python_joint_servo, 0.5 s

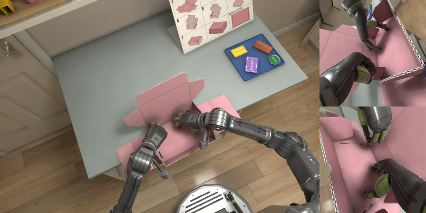R joints 37 23 -47 104 38 -74 10, 475 -34 867, 1 1 -100, 73 68 1, 78, tips 14 1 124, 21 93 126, 4 93 125, -12 94 122, -28 93 108. L joints 31 34 -39 114 40 -65 -26, 499 107 907, 45 11 -88, -39 92 -8, 0, tips 16 -46 121, 21 -57 124, 3 -57 124, -13 -58 121, -28 -56 110. Torso joints 440. Base. Camera 215 115 1867, 38 -8 -92, -40 -91 -9
right.servo_j([0.645, 0.409, -0.814, 1.816, 0.671, -1.283, 0.166])
right.gripper.move(0.078)
right.move_thumb(0.014, 0.001, 0.124)
right.move_index(0.021, 0.093, 0.126)
right.move_middle(0.004, 0.093, 0.125)
right.move_ring(-0.012, 0.094, 0.122)
right.move_little(-0.028, 0.093, 0.108)
left.servo_j([0.546, 0.592, -0.674, 1.989, 0.691, -1.128, -0.451])
left.gripper.move(0.000)
left.move_thumb(0.016, -0.046, 0.121)
left.move_index(0.021, -0.057, 0.124)
left.move_middle(0.003, -0.057, 0.124)
left.move_ring(-0.013, -0.058, 0.121)
left.move_little(-0.028, -0.056, 0.110)
torso.move(0.440)
base.move(0.000, 0.000, 0.000)

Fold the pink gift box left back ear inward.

right.servo_j([0.635, 0.403, -0.825, 1.777, 0.669, -1.274, 0.157])
right.gripper.move(0.062)
right.move_thumb(0.017, 0.010, 0.125)
right.move_middle(0.001, 0.097, 0.127)
right.move_ring(-0.012, 0.094, 0.121)
right.move_little(-0.028, 0.095, 0.108)
left.servo_j([0.547, 0.569, -0.690, 1.947, 0.681, -1.150, -0.431])
left.move_thumb(0.021, -0.072, 0.104)
left.move_index(0.019, -0.034, 0.112)
left.move_middle(0.004, -0.046, 0.119)
left.move_ring(-0.013, -0.056, 0.122)
